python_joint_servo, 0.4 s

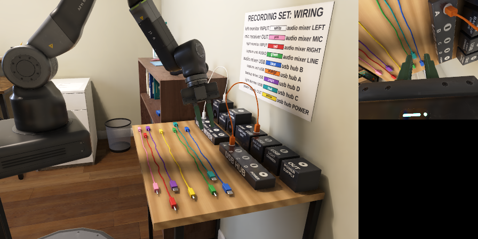R joints 19 46 102 -47 33 -36, 480 -285 882, -1 -41 -91, 85 -49 21, 23. Torso joints 478. Base. Camera 19 -835 1153, 52 79 -34, 84 -55 0
arm.servo_j([0.331, 0.799, 1.789, -0.816, 0.571, -0.635])
arm.gripper.move(0.023)
torso.move(0.478)
base.move(0.000, 0.000, 0.000)

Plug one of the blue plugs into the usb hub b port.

arm.servo_j([0.479, 0.988, 1.719, -1.227, 0.715, -0.554])
